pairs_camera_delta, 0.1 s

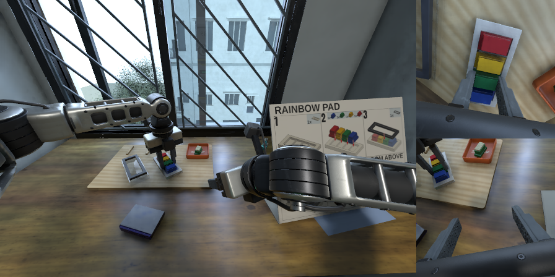R 51 100 381, -29 27 92, 91 -20 35, 80. L -144 86 534, -1 86 51, 81 -29 51, 33. Base. Camera 378, 0 -87 -50

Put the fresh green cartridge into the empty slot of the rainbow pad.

R: position x=+0 y=+0 z=+0 | L: position x=+0 y=+1 z=+1 grip=+15
